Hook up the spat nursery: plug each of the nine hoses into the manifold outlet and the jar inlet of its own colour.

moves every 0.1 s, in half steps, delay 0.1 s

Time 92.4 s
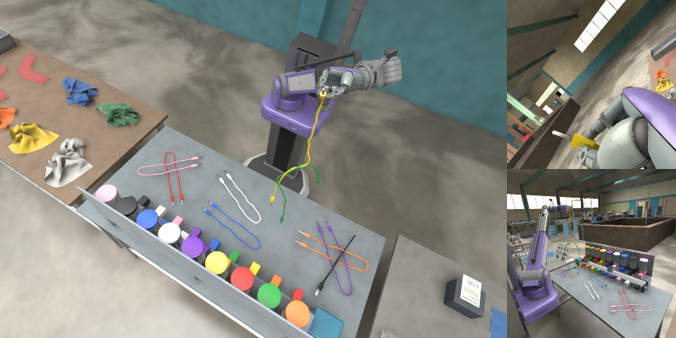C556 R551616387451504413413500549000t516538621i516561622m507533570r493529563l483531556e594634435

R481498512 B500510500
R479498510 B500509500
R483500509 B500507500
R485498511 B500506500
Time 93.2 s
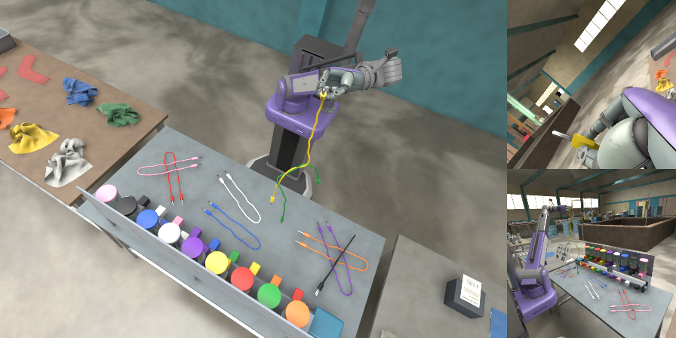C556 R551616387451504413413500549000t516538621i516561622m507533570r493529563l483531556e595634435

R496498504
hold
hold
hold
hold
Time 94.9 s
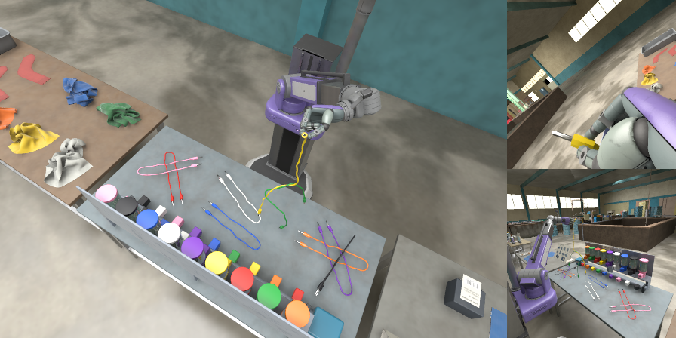C556 R546650382452521415413500549000t516538621i516561622m507533570r493529563l483531556e590657433

R502604504515500491500
R505602506515500491500
R507600509515500491500
R509602509515500491500
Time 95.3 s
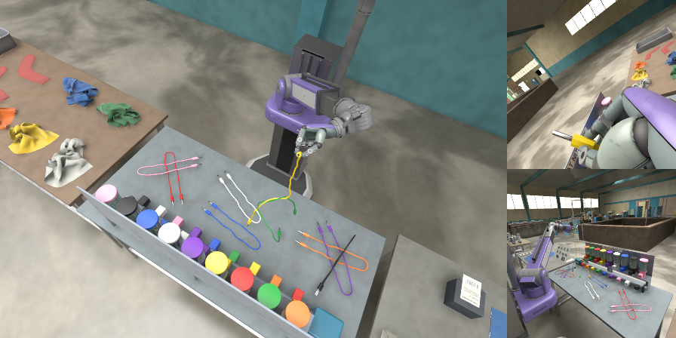C556 R547672382454531417413500549000t516538621i516561622m507533570r493529563l483531556e590671433

R511602509515500491500
R509602509517500491500
R507602509517500491500
R504602504519500490500
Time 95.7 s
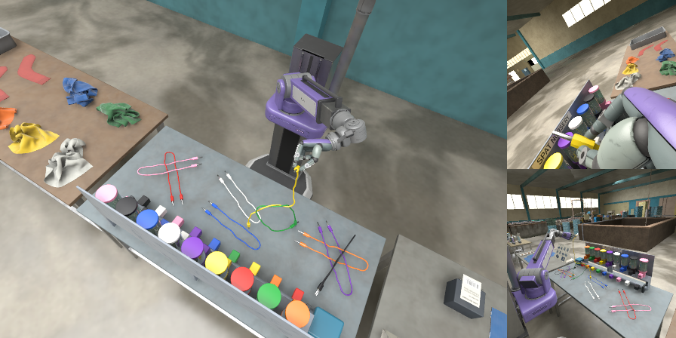C556 R549693384455541421413500549000t516538621i516561622m507533570r493529563l483531556e591685434

R500602500519500488500
R496602498521500488500
R494602496521500488500
R494600496523500488500
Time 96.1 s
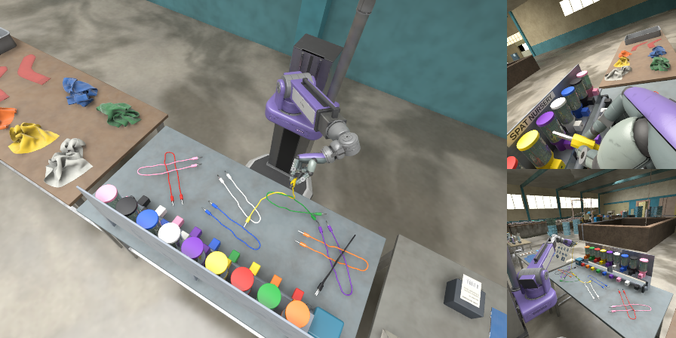C556 R550714384459554427413500549000t516538621i516561622m507533570r493529563l483531556e590697432

R495600494523500486500
R495600494521500488500
R493600491519500488500t502530484
R491600487517500489500
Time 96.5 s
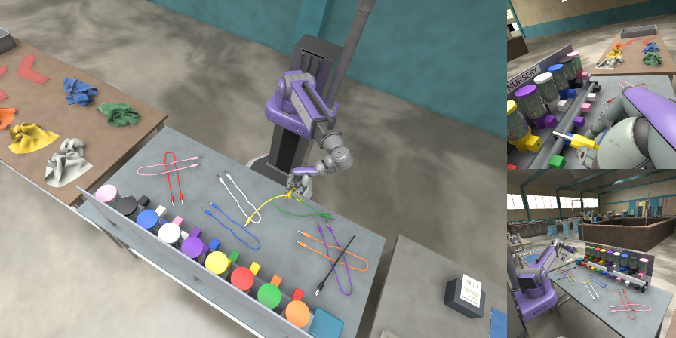C556 R549736382464567436413500549000t516538621i516561622m507533570r493529563l483531556e588709428

R486600479515500491500
R482596472511500493500
R481596468508502495500
R481596466506502497500
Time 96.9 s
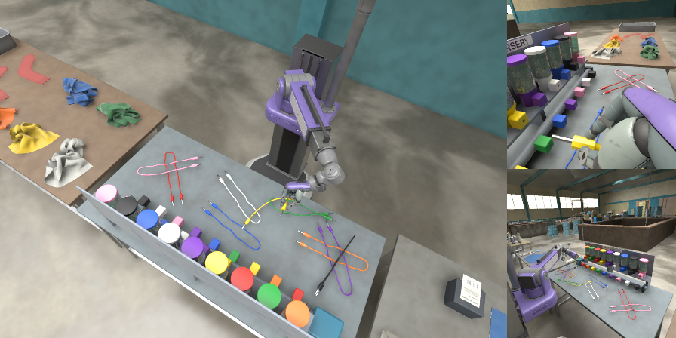C556 R547756379468575443413500549000t514538621i516561622m507533570r493529563l483531556e585722421

R479594466506502497500
R479596466506500495500
R479596466506500495500
R479596466506502497500t506530484
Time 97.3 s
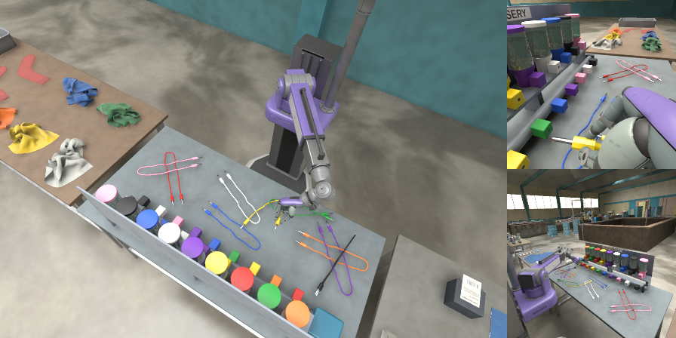C556 R543776371469578446414500550000t513538621i516561622m507533570r493529563l483531556e581737412

R479594466506502497500
R479594466
R479592466504500496500
R479582464504500496500
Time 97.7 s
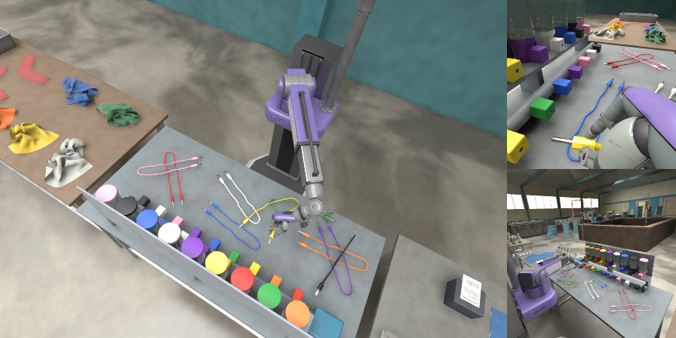C556 R539796364470581450414500551000t513538621i516561622m507533570r493529563l483531556e577753403

R477570462504500496500
R477554460t507530484
R479538464
R484522473
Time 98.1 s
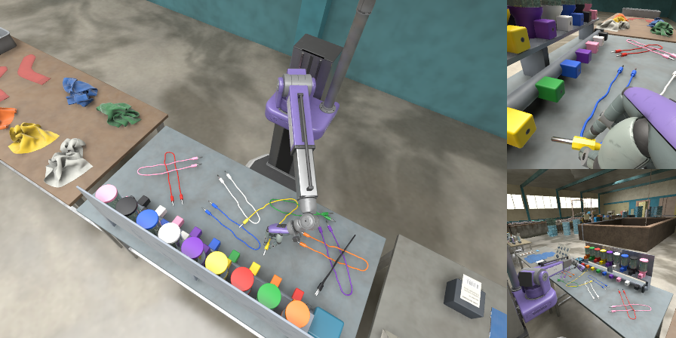C556 R534811357471583452414500551000t513538621i516561622m507533570r493529563l483531557e573765393

R487512483
R493504493
hold
hold
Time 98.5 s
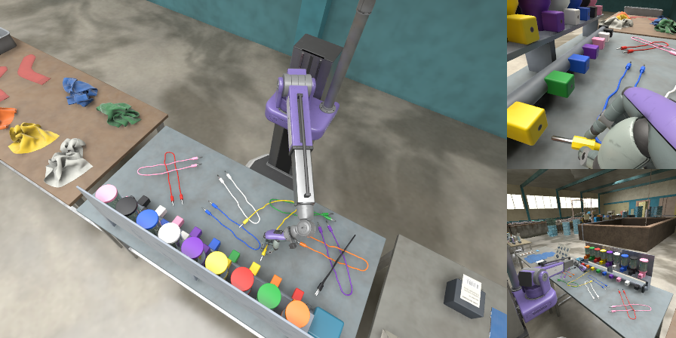C556 R532815352471583452414500551000t514538621i516561622m507533570r493529563l483531556e571768389

hold
hold
R502496502
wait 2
Rt508530484
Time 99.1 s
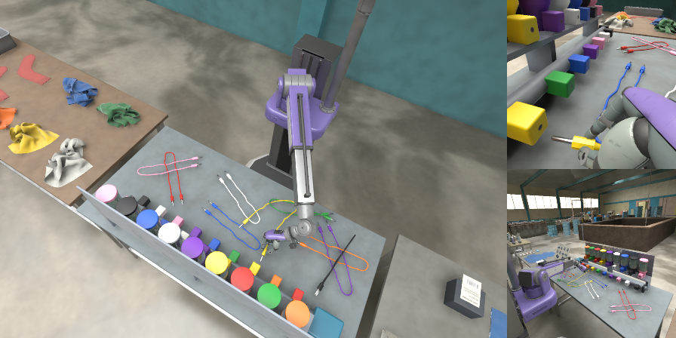C556 R532815352471583452414500551000t514538621i516561622m507533570r493529563l483531556e571768389

hold
hold
hold
Rt503531483
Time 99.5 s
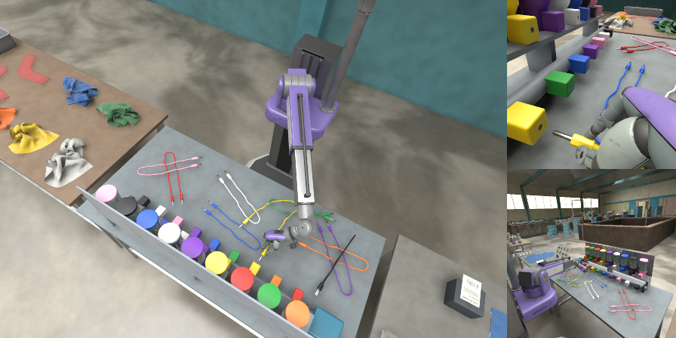C556 R532815352471583452414500551000t518537622i516561622m507533570r493529563l483531556e571768389

hold
R496498498502498500500
R493496493502496498500
R489494489502494498500
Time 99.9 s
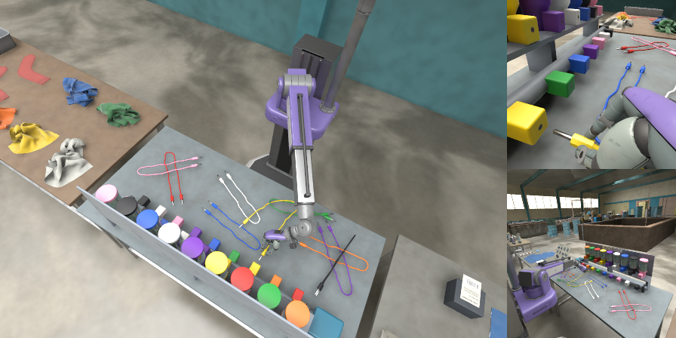C556 R532815352472583452414500551000t518537622i516561622m507533570r493529563l483531556e571768389

R489494487502492498500
R489496487
R491496489
R491496489500498500500
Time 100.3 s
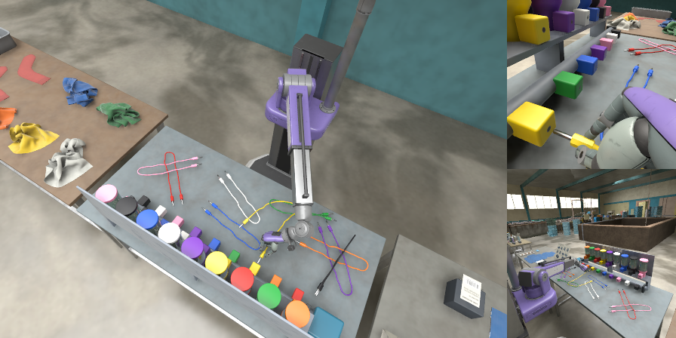C556 R530814349475584453412500547000t518537622i516561622m507533570r493529563l483531556e568767387

R491496487
R493498489
Rt502531483
hold
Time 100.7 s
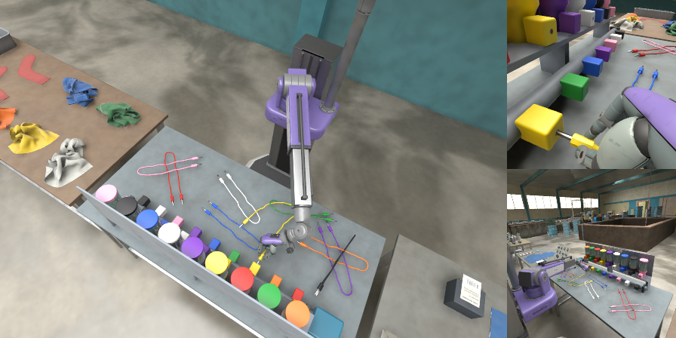C556 R529814347475584452411500546000t517537622i516561622m507533570r493529563l483531556e567767385

hold
R498498498500502500500t503535479i508462480
R495498494500506500500t503536478i508461479
R495498490500510500500
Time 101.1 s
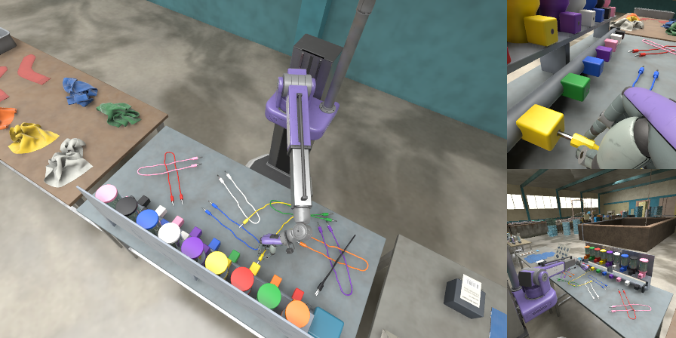C556 R528814346475584453412500547000t517537621i516560622m507533570r493529563l483531556e567767384

R493498487500512500500t504536478
R493498485500514500500
R493498483500514500500
R495500488500514500500
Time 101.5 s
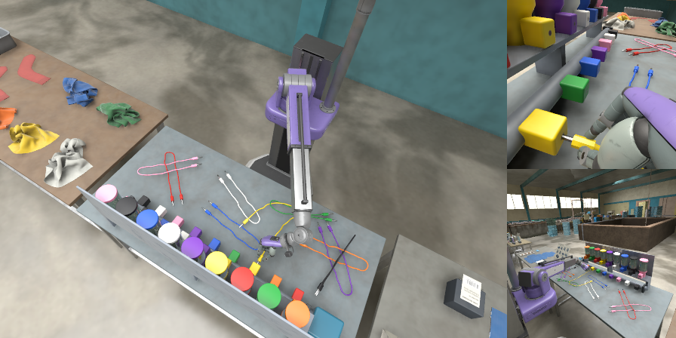C556 R527814344471584455416500554000t515538621i516560622m507533570r493529563l483531556e567767379

R497500490498510500500
R497500492498502500500
R496500496500494500500
R496502500500486500500t509535479i509460479
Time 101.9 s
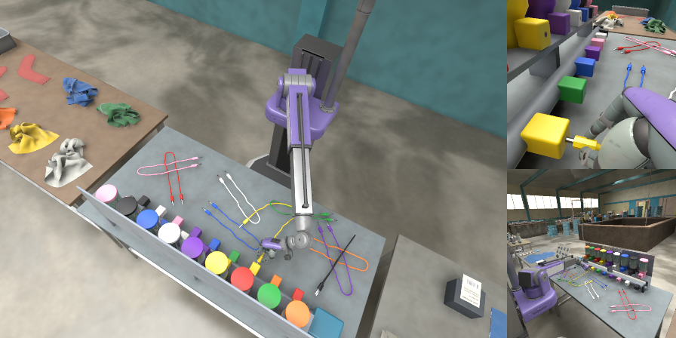C556 R527814343468584457420500559000t513538621i516561622m507533570r493529563l483531556e567768375

R498502506500482500500
R500500506500486500500
hold
hold
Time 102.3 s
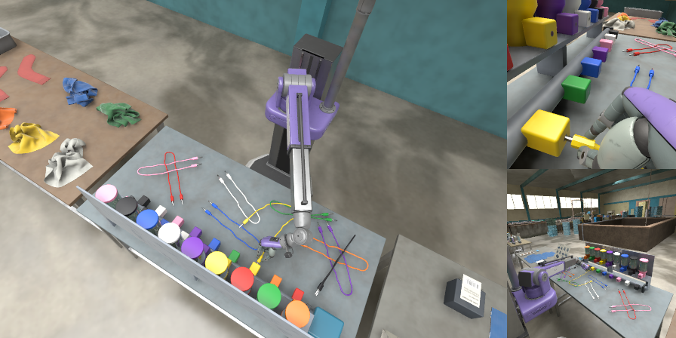C556 R527814344472584454415499552000t516538621i516561622m507533570r493529563l483531556e567767380

R500500500498500500500t505533481i507463482m500500499r499500499
Rt504526487i506471488m500499499l501500500
R500500502t503518493i504479493l501500499
R500500504500498498500t502511496i502487496l501500500
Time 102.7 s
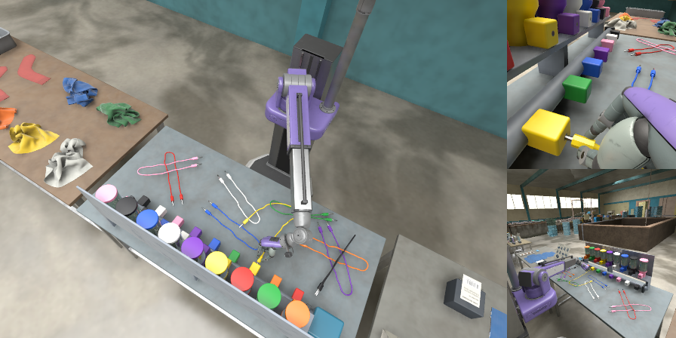C556 R527814344472584454414500552000t516538621i516561622m507533570r492529563l483531556e567768380

R500500506t501508497i501491498
R501500510t499506498i499494499
R505500516t498505498i499496499m500501501l501500502
R506500523500498500500t498504498i499498499m500501503r500501501l501500503
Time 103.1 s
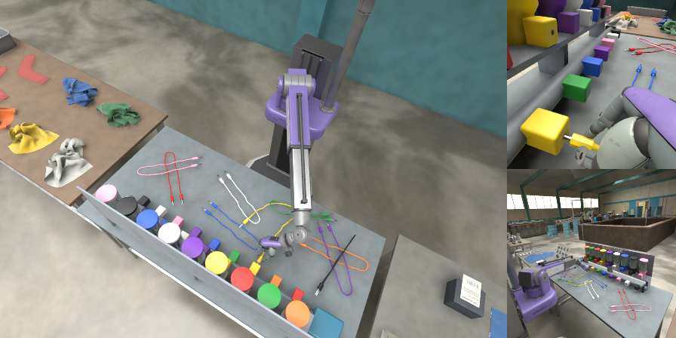C556 R527814344473584453414500551000t517536622i517561622m507532569r492529563l483531556e567767381

R504500520t497504499i499499500m500501504r500501502l501500504
R502498518500498500500t498503499i500501500m500500505r500501503l501500505
R501498512498498502500m500500505r499500504l501500505
Rt500505499i500498500m500501505r499500504l500501505
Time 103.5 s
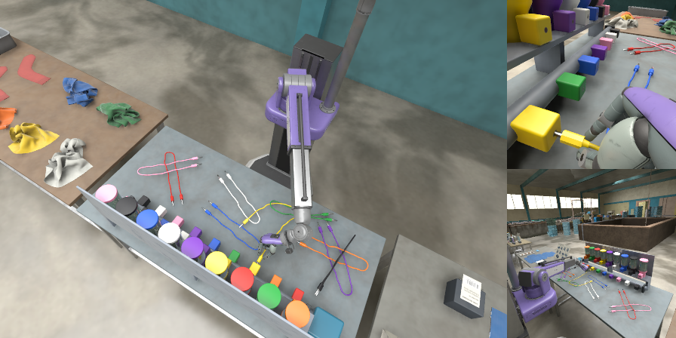C556 R529815348473584453413500550000t515537622i516561622m507533573r492530566l483531559e567768384

Rm500501504r499500503l500501504
R500498502t500504500i500498500m500501504r500500502l500501504
Rt500504499i500499500
Ri500499500m500501503r500500501
